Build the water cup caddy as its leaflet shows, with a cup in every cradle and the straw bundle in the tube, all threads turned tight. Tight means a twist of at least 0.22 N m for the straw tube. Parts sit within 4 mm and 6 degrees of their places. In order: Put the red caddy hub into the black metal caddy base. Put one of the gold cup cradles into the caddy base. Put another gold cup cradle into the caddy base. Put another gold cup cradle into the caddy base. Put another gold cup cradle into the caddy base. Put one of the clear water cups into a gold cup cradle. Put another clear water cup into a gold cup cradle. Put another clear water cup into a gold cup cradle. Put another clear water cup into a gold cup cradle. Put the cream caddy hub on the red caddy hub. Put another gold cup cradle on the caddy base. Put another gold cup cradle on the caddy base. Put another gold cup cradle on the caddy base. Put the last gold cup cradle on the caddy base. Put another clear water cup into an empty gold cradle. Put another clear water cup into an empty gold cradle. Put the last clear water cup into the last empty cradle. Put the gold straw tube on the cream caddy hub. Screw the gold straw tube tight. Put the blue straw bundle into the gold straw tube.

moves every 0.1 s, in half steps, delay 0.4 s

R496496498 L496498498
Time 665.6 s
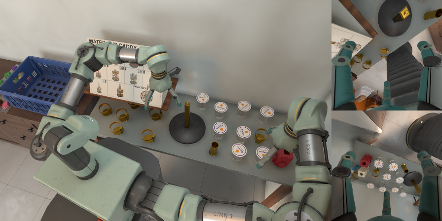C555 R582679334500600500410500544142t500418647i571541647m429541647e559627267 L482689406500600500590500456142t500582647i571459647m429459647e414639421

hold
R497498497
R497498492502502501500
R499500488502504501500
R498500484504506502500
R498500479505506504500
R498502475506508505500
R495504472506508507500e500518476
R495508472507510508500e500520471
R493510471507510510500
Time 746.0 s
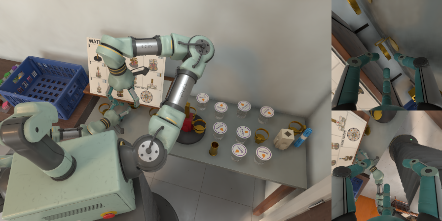C555 R451664389500600499474499403082t500451647i542524647m457524647e517622398 L425749438551534579482594472036t500526646i522487646m477487646e340697363

hold
hold
hold
Lt500501500
hold
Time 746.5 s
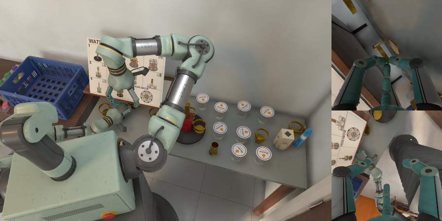C555 R451664388500600500474500403082t500451647i542524647m457524647e517622398 L427751441550534579482594471014t500517644i512494643m488493643e343698364

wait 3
L498496499
hold
hold
L500496504
L506496511500502500500
L512496521e522488519
L516496527e530488522
L516496527499500502500e531490518
L514496522e527496512
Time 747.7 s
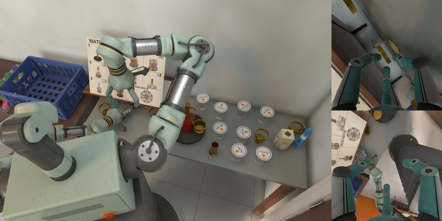C555 R451664388500600499474499403082t500451647i542524647m457524647e517622398 L427751441550534579482594471031t500524647i520488647m480488647e343698364

L508496512e518498508
hold
hold
Lt500496500i496502500m504502500
Lt500495500i495503500m504503500
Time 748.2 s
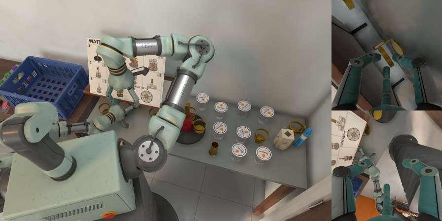C555 R451664388500600499474499403082t500451647i542524647m457524647e517622398 L430751446551534579482594471031t500524647i520488647m480488647e348696367

Lt500495500m505503500
Lt500495500i495503500m504503500
Lt500497499i496502498m504502498
Lt500493497i491505495m509505495
L499496497t500490495i487507493m513507493
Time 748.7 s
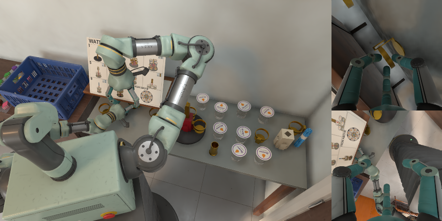C555 R451664388500600499474499403082t500451647i542524647m457524647e517622398 L430751447551535579481594471027t500522647i519489647m481489647e348696368

hold
Lt500493497
Lm505503498
Lt500497499
Lt500498500i496502499m504502499
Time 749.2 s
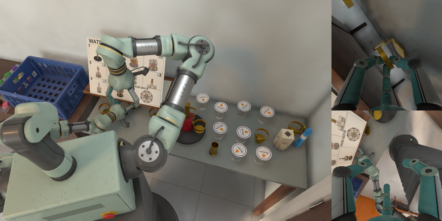C555 R451664388500600499474499403082t500451647i542524647m457524647e517622398 L430751447551535579481594471009t500515645i510494644m490494644e348696368

Lt500499500i498501500m501500500
Lt500500501i500500501m500499501
Lt500501501i501499501m499499501
Lt500502501i502498501m498498501
Lt500506501i506496502m494496502
Lt500511501i511493502m489493502
Lt500511501i512493502m489493502
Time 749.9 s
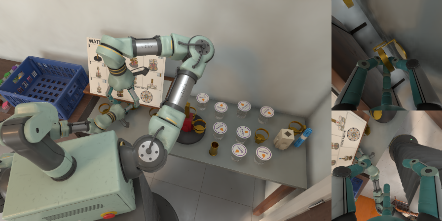C555 R451664388500600499474499403082t500451647i542524647m457524647e517622398 L430751447551535579481594471001t500510645i507497644m493496644e348696368

hold
hold
hold
Lm499500500
L498496495
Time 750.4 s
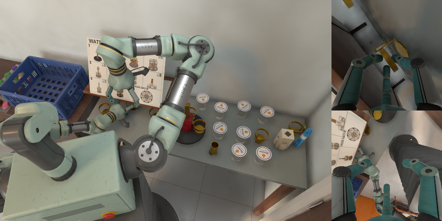C555 R451664388500600499474499403082t500451647i542524647m457524647e517622398 L430751447551535579481594471026t500522646i518490646m482489646e348696368

L494496489
L488496479
L481498469
L478498466
L479498469
L486496478
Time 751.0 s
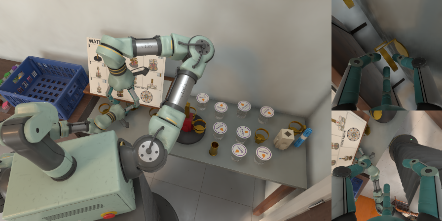C555 R451664388500600499474499403082t500451647i542524647m457524647e517622398 L430751447551535579481594471031t500524646i521488647m480488647e348696368

hold
hold
L500496496
hold
hold
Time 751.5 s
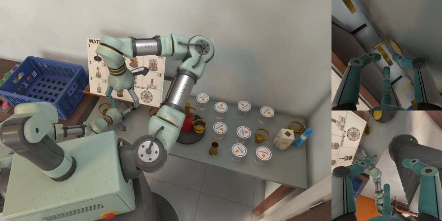C555 R451664388500600499474500403082t500451647i542524647m457524647e517622398 L426751442550535579481594471031t500524646i521488647m480488647e343697365

L499498502
L502498510501500498500
L508498517
L512496521
L512496521
L510496518e523494513
L506496511
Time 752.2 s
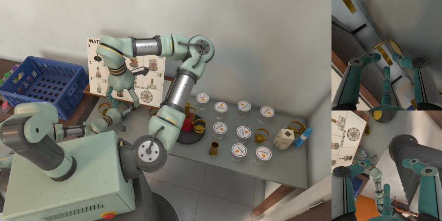C555 R451664388500600499474499403082t500451647i542524647m457524647e517622398 L426751441551535579481594471031t500524646i521488647m480488647e343697365

L503496503
hold
Lt500496500i496502500m504502500
Li495503500
Lt500496500m504503500
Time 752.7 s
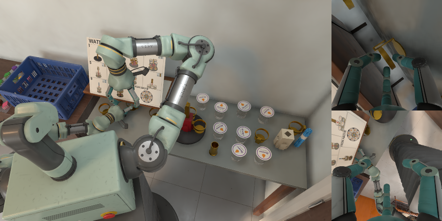C555 R451664388500600499474499403082t500451647i542524647m457524647e517622398 L429751446551534579482594471031t500524646i521488647m480488647e346697366

Lt500496500i495503500m505503500
Lt500498500i499501500m502501500
Lt500497499i495503498m505503498
Lt500493497i490506495m509505495
Lt500489495i486508492m513508492
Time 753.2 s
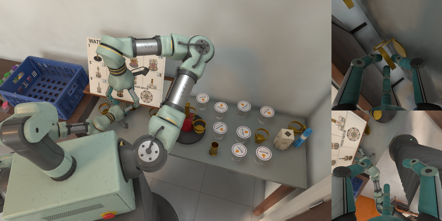C555 R451664388500600499474500403082t500451647i542524647m457524647e517622398 L429751446551534579482594471023t500520646i517490647m483490647e347696366

Li489506494m510506494
hold
Lm506502498
hold
Lt500497499i495502498m505502498
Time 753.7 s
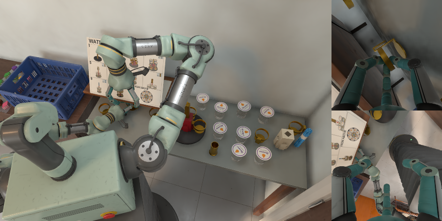C555 R451664388500600499474499403082t500451647i542524647m457524647e517622398 L429751446551534579482594471002t500512644i507496643m493496642e347696367

hold
Lt500498500i496501499m503501499
Lt500500501i498500500m501500500
Lt500501501i500499501m500499501
Lt500501501i502498501m498498501
Lt500505502i507495503m494495503
L496496494m494496503
L494496489i505497502
L492496488
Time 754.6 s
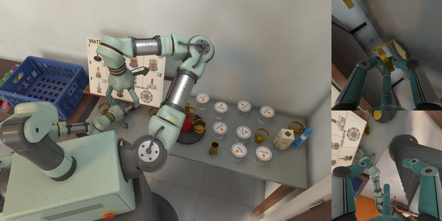C555 R451664388500600499474499403082t500451647i542524647m457524647e517622398 L429751446551534579482594471001t500511644i506497643m493497643e347696366

hold
hold
hold
hold
L495496491t500499500
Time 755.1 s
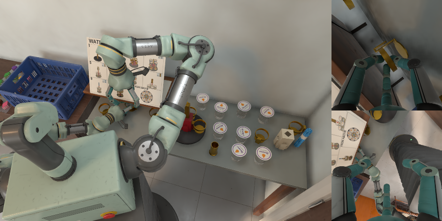C555 R451664388500600499474499403082t500451647i542524647m457524647e517622398 L428751445551534579482594471015t500516647i513492646m487492647e346696366

L490496484
L484496473
L478498466
L475498458
L472496455
L469496451
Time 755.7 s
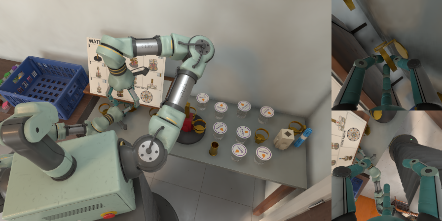C555 R451664388500600499474499403082t500451647i542524647m457524647e517622398 L427751444551534579482594471015t500515647i513492646m487492647e345697366

L469496451e462500478
L469496451
L469496451
L470498449
L472498450
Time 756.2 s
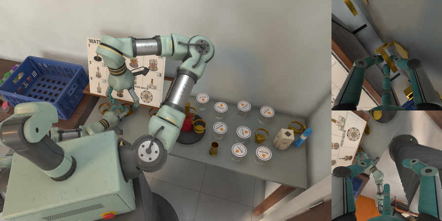C555 R451664388500600499474499403082t500451647i542524647m457524647e517622398 L422751435551534579482594471015t500515647i513492646m487492647e337698361

L471498452
L471498452
L472496455e468498474
L474498455e470498478
L479496464
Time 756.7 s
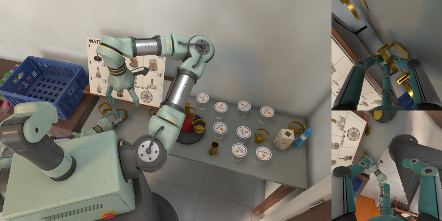C555 R451664388500600499474499403082t500451647i542524647m457524647e517622398 L416751426551534579482594471015t500515647i513492646m487492647e329698356

L484498473
L490496482
hold
hold
hold
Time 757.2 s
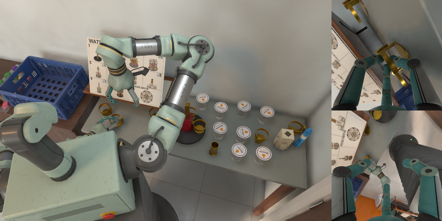C555 R450664388500600499474499403082t500451647i542524647m457524647e517622398 L411751418551534579482594471015t500515647i513492646m487492647e323698350

hold
Lt500509499i507496500m493496500
Lt500513499i509495500m491495500
hold
Lt500504500
Lt500499501
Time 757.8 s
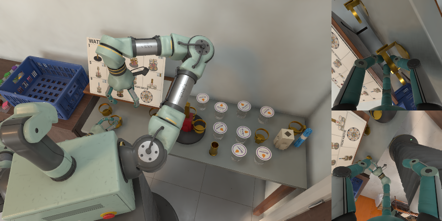C555 R450664388500600499474500403082t500451647i542524647m457524647e517622398 L410751416551534579482594471015t500515647i513492646m487492647e321698349

hold
L495498491
L488498477
L478492461t500508500i507496500m493496500
L468480448t500517500i515491500m485491500
L469454451t500518500i516491500m484491500e455474478
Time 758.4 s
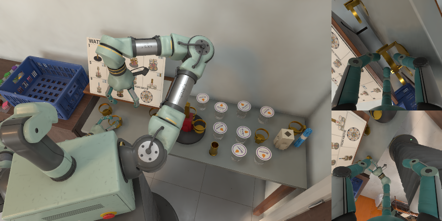C555 R450664388500600499474500403082t500451647i542524647m457524647e517622398 L410751416551534579482594471035t500526646i522487646m478487647e321698349

L479422464e457456494
L489396482e464442512
L497384492e469436521
L500394496e477440522
L502414496e484450521
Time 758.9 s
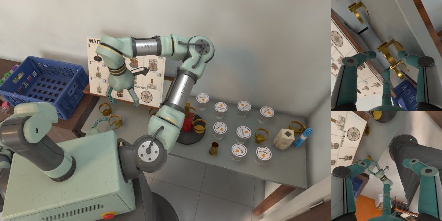C555 R450664388500600499474499403082t500451647i542524647m457524647e517622398 L406748410551534579482594471063t500540647i534481647m466481647e315697344

L499442497
L499468497
hold
L501492498
hold
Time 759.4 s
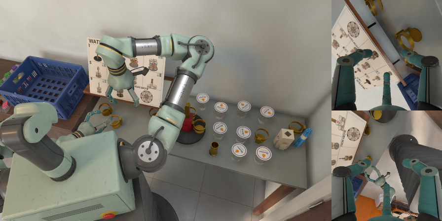C555 R450664388500600499474499403082t500451647i542524647m457524647e517622398 L404728407551534579482594471074t500545647i539478646m461478647e309686347

hold
hold
hold
hold
L503498499
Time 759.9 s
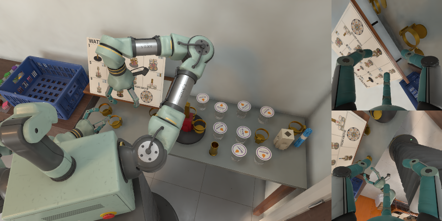C555 R450664388500600499474500403082t500451647i542524647m457524647e517622398 L404725407551534579482594471074t500545647i539478646m461478647e308684348

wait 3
L519504502500502500500t500496500i496502500m504502500
L541514507499504502500t500488500i490506500m511506500
L576530517497510501500t500488500i490506500e561522549
L603544525497514503500t500487500i490506500m511506500e585526565
L626556528494518504500t500489500i490506500m510506500e603526573
L638562529493522506500t500496499i495503499m505503499e617524572
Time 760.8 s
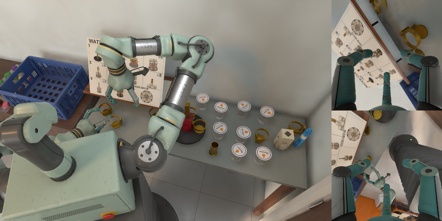C555 R450664388500600500474500403082t500451647i542524647m457524647e517622398 L406725408551534579482594471070t500543647i537479647m463479647e309684349

L643568527493524506500t500497500i498501500m503502500e624522567
L642572525495526506500t500497499i498501499m503502499e629520560
L636570529495522506500t500493498i493504498m508504497e631520550
L625564534496518505500t500499500i499500500m501501500e627518540
L600550536497512503500t500496499i495503498m505503498
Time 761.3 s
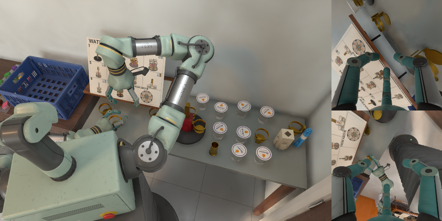C555 R451664388500600499474500403082t500451647i542524647m457524647e517622398 L428735413559538572476593470038t500527646i524486646m477487646e326689360

L572534535t500502501i501499501m497498501
L540518523t500502501m498499501
Lm497498502
hold
hold
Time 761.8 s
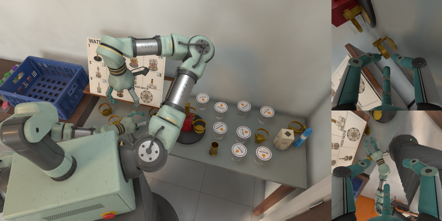C555 R451664388500600499474500403082t500451647i542524647m457524647e517622398 L452748419566541562470591472029t500523646i520488645m481489645e351694369

hold
hold
hold
L498496499
hold
L496496498
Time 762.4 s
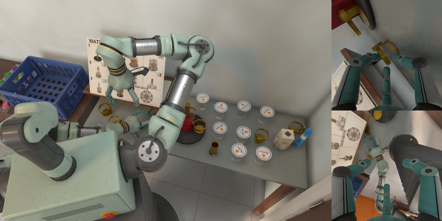C555 R451664388500600499474500403082t500451647i542524647m457524647e517622398 L458751422567542561469591471033t500524647i521488646m479488647e357695370

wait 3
L501498503
L506498507500502500500
L511496514
L516496518
L519496522
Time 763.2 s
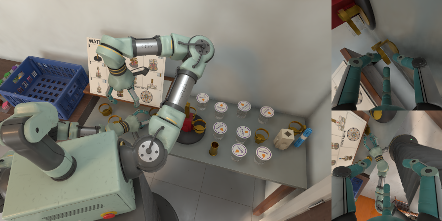C555 R451664388500600499474499403082t500451647i542524647m457524647e517622398 L457751422567542561469591471033t500524647i521488646m479488647e357695370

L521496521
L520496518
L514496513
L508496506
hold
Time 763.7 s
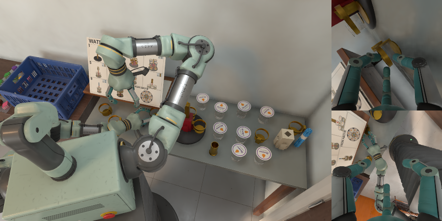C555 R451664388500600499474499403082t500451647i542524647m457524647e517622398 L460751426567542561469591472033t500524647i521488646m479488647e360695371

hold
Lt500496500i497502501m504502500
Lt500495500m505503500
Lt500495500i496502500m505503500
Lt500495500i495503500m505503500
Lt500497499i496503498m504502498
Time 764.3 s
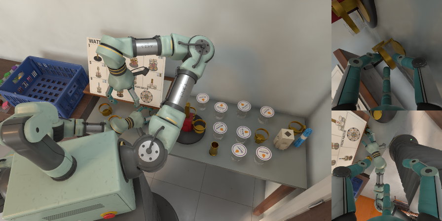C555 R451664388500600499474499403082t500451647i542524647m457524647e517622398 L463751428567542561469591472033t500524647i521488646m479488647e364694372

Lt500493497i491505496m508505496
Lt500490495i487507493m512507493
L499496497t500490496i488507494m512507494
hold
Li495503498m505503498
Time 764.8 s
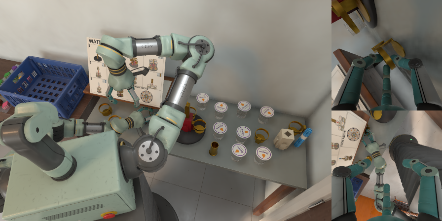C555 R451664388500600499474499403082t500451647i542524647m457524647e517622398 L463751428567542561469591471020t500518647i516491647m485491647e364694372

Lt500498499i497501499m503501499
Lt500500501i500500501m501500501
Lt500501501i501499501m499499501
Lt500502502i502498502m498499502
Lm498498501
L495496496t500503501i504498502m496497502
L491496491t500504501i506497502m494496502
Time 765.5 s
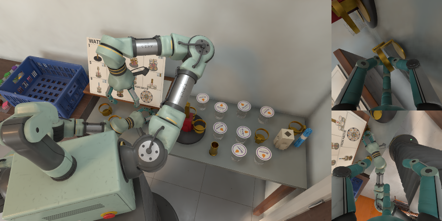C555 R451664388500600499474499403082t500451647i542524647m457524647e517622398 L463751428567542561469591471001t500510644i507496643m494497643e364694372

L483496484e486494502
L485498484t500503501e486494502
Le493496501
hold
L497496497
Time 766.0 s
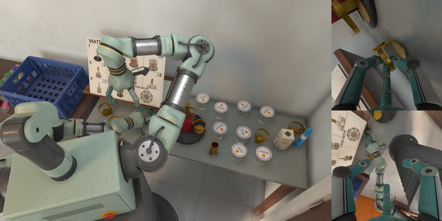C555 R451664388500600499474499403082t500451647i542524647m457524647e517622398 L463751428567542561469591472010t500514646i511494645m489494645e363694372

hold
hold
hold
L493496492t500499499
L487496485
L476496476
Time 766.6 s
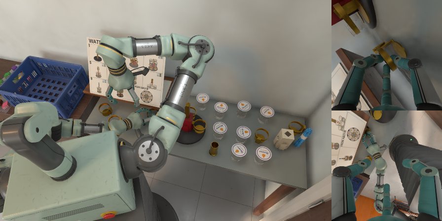C555 R451664388500600499474499403082t500451647i542524647m457524647e517622398 L461751426567542561469591472017t500517647i514492646m486492646e361694372

L468498468t500499500
L460498462
L457496459
L455496458e452502485
L455496458e452500485
L455498458
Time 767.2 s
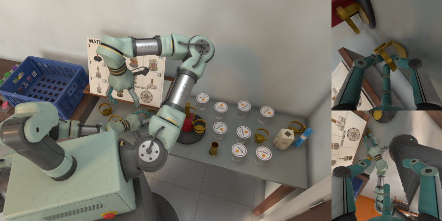C555 R451664388500600499474499403082t500451647i542524647m457524647e517622398 L458751423567542561469591471016t500516646i514492646m486492646e357694371

L457496459
L457498459
L460496462
L466498467
L474496475
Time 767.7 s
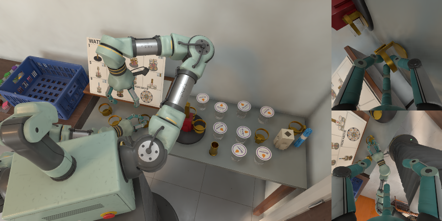C555 R451664388500600499474499403082t500451647i542524647m457524647e517622398 L449751415567542561469591471016t500516646i514492646m486492646e347695368

L483498484
hold
hold
hold
Lt500505500i504498500m496498500
